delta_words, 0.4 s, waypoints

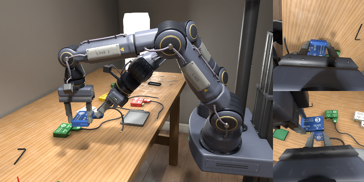R -149 368 795, -70 71 6, 9 0 100, 31. L -210 370 744, 0 100 0, -100 0 9, 59. Camera 514, -1 34 94, 100 3 0

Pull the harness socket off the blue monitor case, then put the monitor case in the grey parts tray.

R right 7 close 31 L up 1 tipaway 0 close 10
